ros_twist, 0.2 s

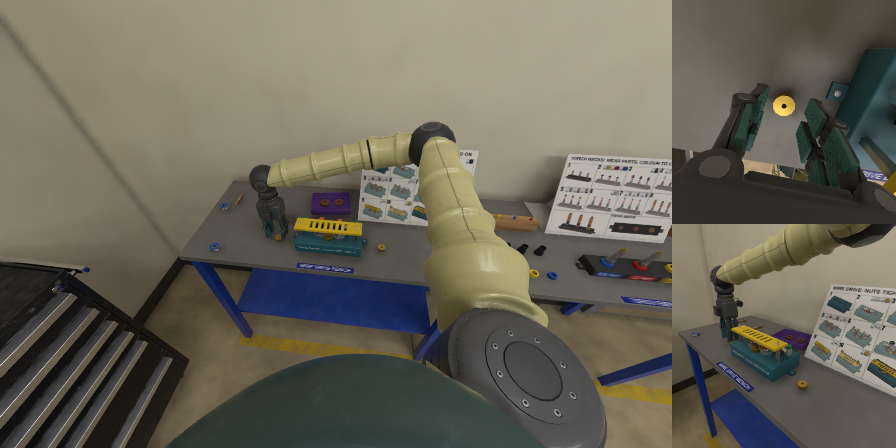R 746 -221 49, -1 0 -100, -72 -70 1, 44. Base. Head -35 45. Camera 116 -47 703, 58 -41 -71, -57 -82 0

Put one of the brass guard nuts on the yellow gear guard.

twist: {linear: {x: -0.001, y: 0.001, z: -0.066}, angular: {x: 0.00, y: 0.00, z: 0.00}}
gripper: {position: 0.044}
cmd_vel: {linear: {x: 0.000, y: 0.000}, angular: {z: 0.00}}
head: {pan: 0.00, tilt: 0.00}
